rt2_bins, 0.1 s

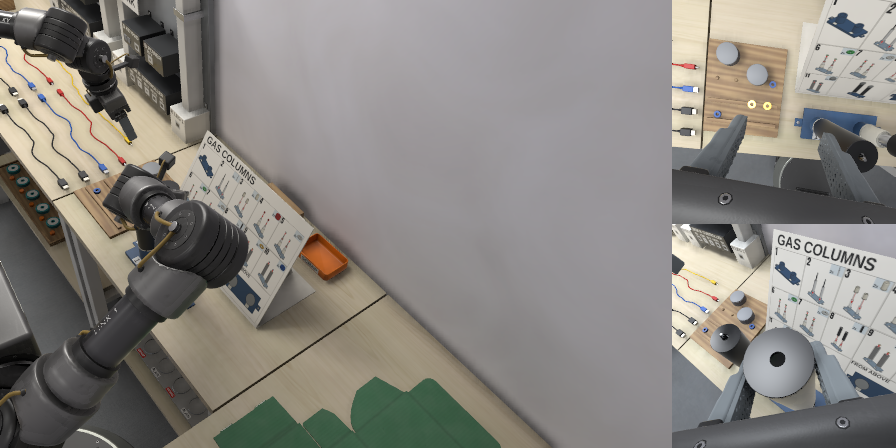R 477 118 319, 49 59 -64, 77 -64 0, 50. L 485 371 332, 26 0 -97, 0 -100 0, 69. Camera 117 -787 1255, 48 51 -72, 80 -58 13

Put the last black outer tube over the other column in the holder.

0 128 128 118 128 128 128 166 128 128 128 128 128 128 94
